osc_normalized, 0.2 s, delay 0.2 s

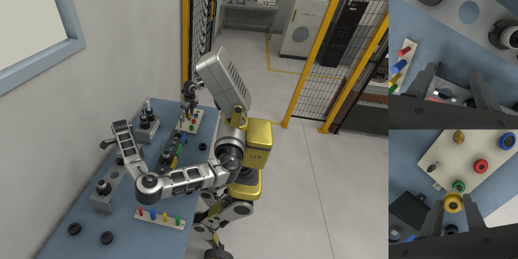R 321 -326 140, 0 0 -100, -55 -84 0, 32. L 484 184 212, 0 0 -100, 25 -97 0, 58. Base. Camera 84 749 980, 14 -74 -66, -98 -21 3

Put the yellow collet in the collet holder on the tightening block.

[0.027, 0.282, 0.073, -0.003, -0.005, 0.132, 0.62, 0.186, 0.201, -0.009, 0.006, -0.003, -0.026, -0.06, 0.000, 0.000, 0.000]
